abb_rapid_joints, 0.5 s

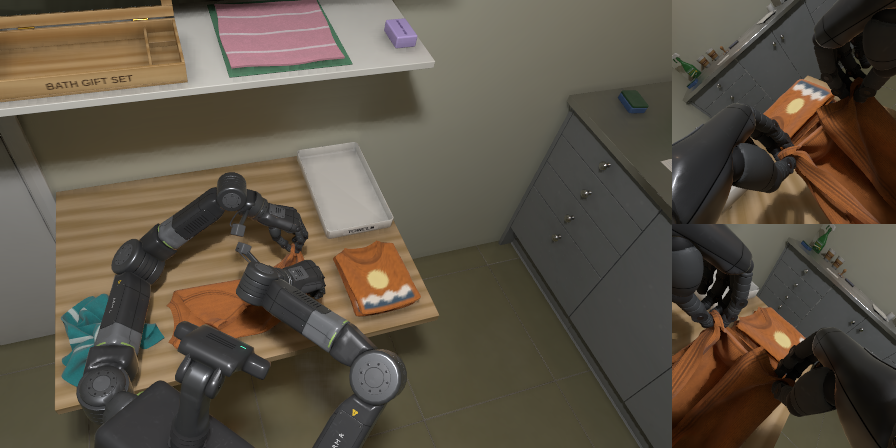R joints 143 6 -92 95 -105 101 -72, 553 39 152, 22 -1 -97, 90 -38 21, 0, tips 17 42 123, 21 57 125, 4 57 125, -12 52 122, -28 54 109. L joints 107 37 -49 82 96 -81 -10, 629 134 150, 5 -22 -97, -55 81 -21, 1, tips 17 -43 122, 22 -60 126, 4 -58 125, -12 -53 122, -27 -55 109. Torso joints 85. Base. Camera -49 -314 1244, 57 28 -77, 54 -84 9
T_ROB_R: MoveAbsJ [143.2,5.8,-92.5,95.0,-104.6,101.0,-72.3], vmax, fine, tool0;
T_ROB_R: g_MoveTo 0.1;
T_ROB_R: Set_thumb [16.5,42.2,122.6];
T_ROB_R: Set_index [21.3,57.4,125.4];
T_ROB_R: Set_middle [4.0,57.1,125.0];
T_ROB_R: Set_ring [-12.4,51.6,121.5];
T_ROB_R: Set_little [-27.9,53.8,109.3];
T_ROB_L: MoveAbsJ [106.7,37.3,-49.5,82.0,95.9,-80.5,-10.0], vmax, fine, tool0;
T_ROB_L: g_MoveTo 0.7;
T_ROB_L: Set_thumb [16.8,-43.1,122.1];
T_ROB_L: Set_index [22.4,-60.1,125.5];
T_ROB_L: Set_middle [4.4,-57.6,124.8];
T_ROB_L: Set_ring [-12.4,-52.8,121.7];
T_ROB_L: Set_little [-27.1,-54.8,109.4];
Set_torso [85.4];
Set_base [0.0,0.0,0.0];

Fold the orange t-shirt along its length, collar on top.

T_ROB_R: MoveAbsJ [143.5,5.7,-92.3,95.3,-104.5,101.3,-72.0], vmax, fine, tool0;
T_ROB_R: g_MoveTo 0.0;
T_ROB_R: Set_thumb [16.1,51.2,119.2];
T_ROB_R: Set_index [20.3,48.5,122.3];
T_ROB_R: Set_middle [4.2,53.7,123.6];
T_ROB_R: Set_ring [-12.5,52.0,121.5];
T_ROB_R: Set_little [-27.8,54.3,109.3];
T_ROB_L: MoveAbsJ [106.6,37.7,-49.3,82.7,96.1,-80.5,-9.6], vmax, fine, tool0;
T_ROB_L: g_MoveTo 0.0;
T_ROB_L: Set_thumb [18.4,-66.7,110.1];
T_ROB_L: Set_index [19.9,-42.7,118.3];
T_ROB_L: Set_middle [4.7,-50.2,121.5];
T_ROB_L: Set_ring [-12.4,-53.2,121.7];
T_ROB_L: Set_little [-27.5,-55.3,109.4];
Set_base [-35.5,29.4,0.0];
